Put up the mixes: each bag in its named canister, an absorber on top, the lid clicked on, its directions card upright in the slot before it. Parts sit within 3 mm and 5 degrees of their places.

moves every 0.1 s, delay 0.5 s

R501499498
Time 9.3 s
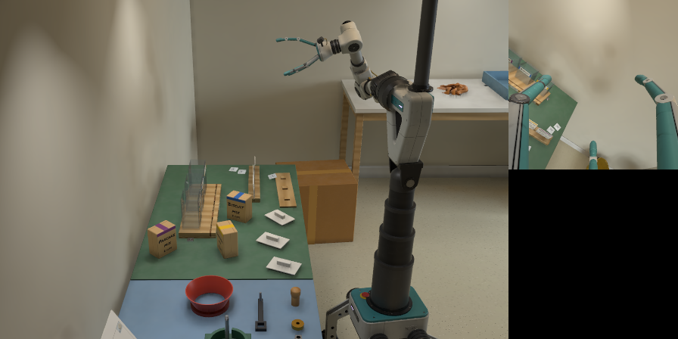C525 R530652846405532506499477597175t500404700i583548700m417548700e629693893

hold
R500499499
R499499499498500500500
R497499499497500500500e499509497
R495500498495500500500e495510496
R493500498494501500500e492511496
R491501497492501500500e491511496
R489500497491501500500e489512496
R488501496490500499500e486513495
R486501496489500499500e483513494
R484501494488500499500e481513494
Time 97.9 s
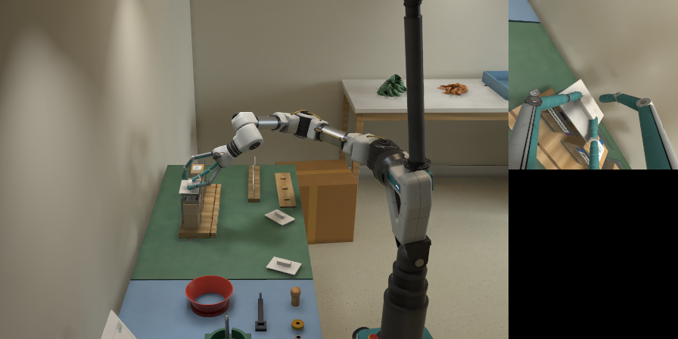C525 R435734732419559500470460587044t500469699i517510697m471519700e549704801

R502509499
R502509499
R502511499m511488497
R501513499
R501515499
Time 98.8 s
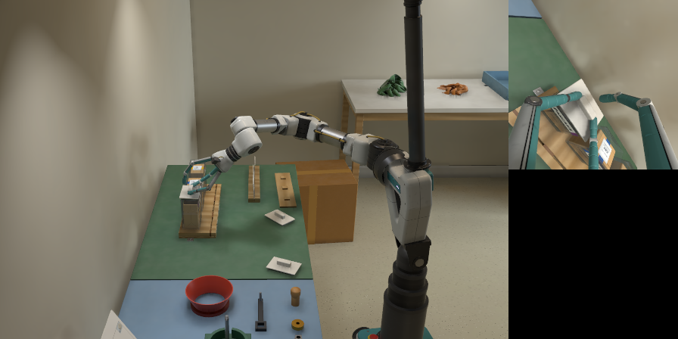C525 R435741732421561501471461587044t500468699i517510697m471518700e549706800

R500520503
R499513504
R499504505
R499496505
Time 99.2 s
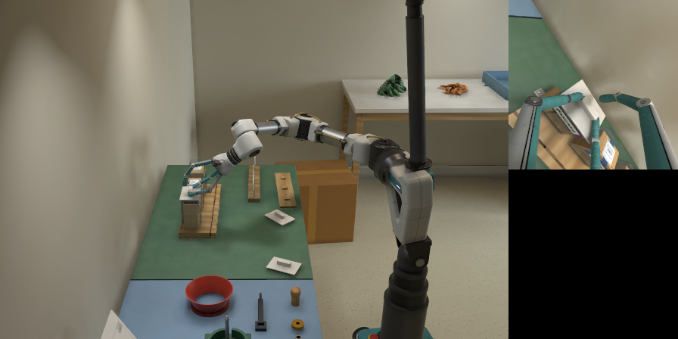C525 R436742731420560500472462588042t500473698i517510697m473524699e549707800

R500489504e500492500
R500489503e500492500
Rm509491498
hold
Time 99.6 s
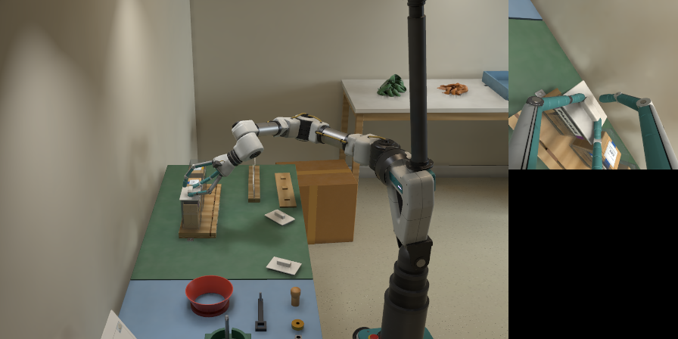C525 R436742731420560500472462588042t500474698i517510697m474525699e549708800

R502493500
hold
Rm511495498
Rt500508499m508496499
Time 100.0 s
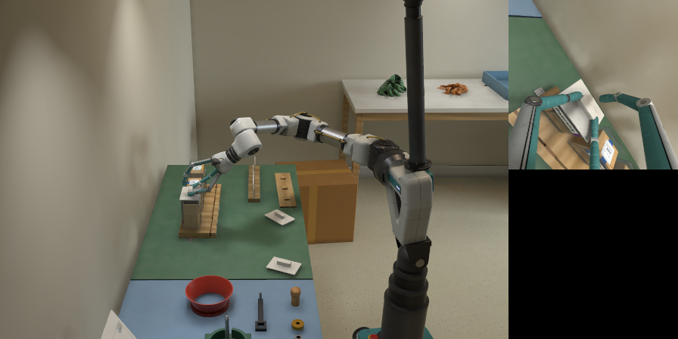C525 R435741732421562501471462588044t500468699i517510697m472519700e548706800

R501493500t500503500m503499500
R501492500t500499500i501500500m499500500
Ri501501500
R502495499t500499499i502501500m498501499
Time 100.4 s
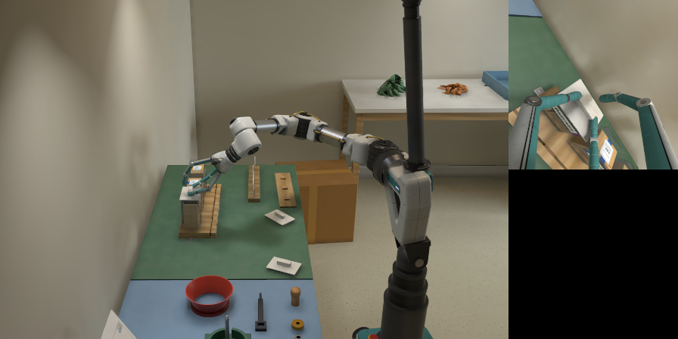C525 R435741732421562501470462587044t500468699i517510697m472519700e548705800

R505489497500499499500t500499499i503502500m498501499
R510481494501497498500t500495500i507504501m495503500
R524480485501492496500t500491500i516509501m492504500
R539486475502486494500t500494500i515508501m494502500
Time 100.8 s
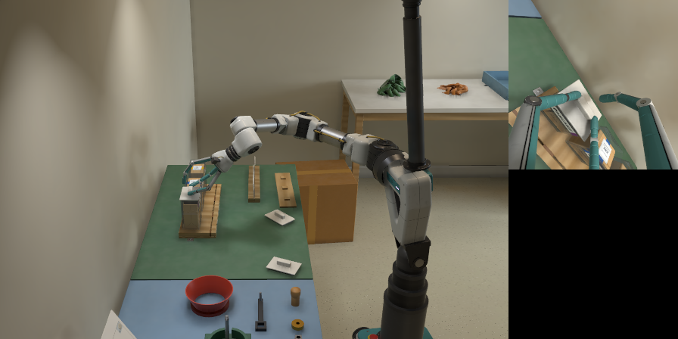C525 R435739732421561501471461587048t500465700i518511697m471519700e548705800

R551495468502482493500i510506501m498499500
R556503465502480493500i504502501
R558508464502480494500
R558512463501480495500
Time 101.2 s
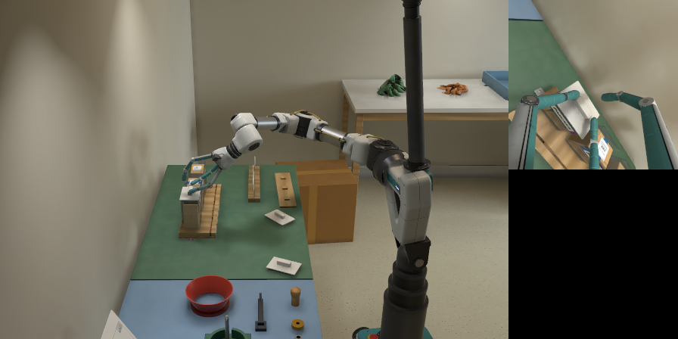C525 R438735731422563499468461586061t500460699i526515698m466522700e549703801

R558513464501479495500
R557515464500479496500e515505512
R557516464500479497500
R556518463499479497500
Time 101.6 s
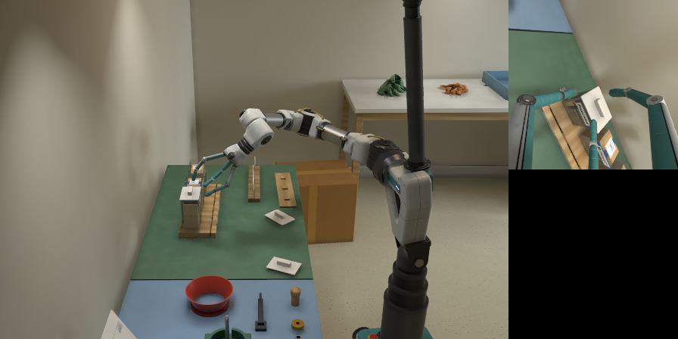C525 R454735720428568485449462577072t500457699i536521699m463521699e553703804

R556519463499478498500
R555520464498478499500
R555520464498478500500
R556521464497479501500
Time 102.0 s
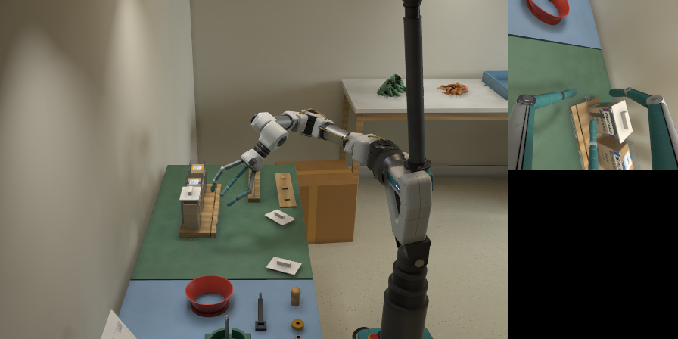C525 R472740708436571471432464564072t500457699i536521699m463521699e557705808

R555522463496479502500
R554524463496479503500e509511505
R553525463495479504500
R552526463495480504500
